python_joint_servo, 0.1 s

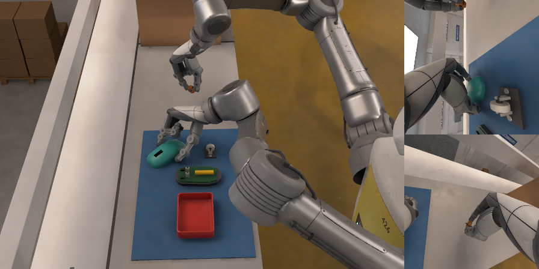R joints -36 120 55 92 -81 88 -126, 496 -465 67, -18 14 -97, 77 -60 -23, 7, tips 16 35 134, 17 68 135, 7 48 70, -11 45 62. L joints 124 7 -91 92 62 -75 56, 564 -283 13, 54 38 -75, -61 79 -4, 41, tips 12 -9 133, 16 -83 136, 7 -48 67, -11 -46 60. Torso joints 589. Camera 549 620 891, -5 -73 -68, -100 8 -1
right.servo_j([-0.636, 2.094, 0.953, 1.611, -1.418, 1.543, -2.204])
right.gripper.move(0.007)
right.move_thumb(0.016, 0.035, 0.134)
right.move_index(0.017, 0.068, 0.135)
right.move_middle(0.007, 0.048, 0.070)
right.move_ring(-0.011, 0.045, 0.062)
left.servo_j([2.171, 0.120, -1.585, 1.608, 1.090, -1.311, 0.985])
left.gripper.move(0.041)
left.move_thumb(0.012, -0.009, 0.133)
left.move_index(0.016, -0.083, 0.136)
left.move_middle(0.007, -0.048, 0.067)
left.move_ring(-0.011, -0.046, 0.060)
torso.move(0.589)

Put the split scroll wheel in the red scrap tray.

right.gripper.move(0.000)
right.move_thumb(0.016, 0.041, 0.132)
right.move_index(0.017, 0.062, 0.133)
left.gripper.move(0.042)
left.move_thumb(0.012, -0.010, 0.134)
left.move_index(0.016, -0.089, 0.136)
left.move_middle(0.007, -0.048, 0.075)
left.move_ring(-0.011, -0.045, 0.067)
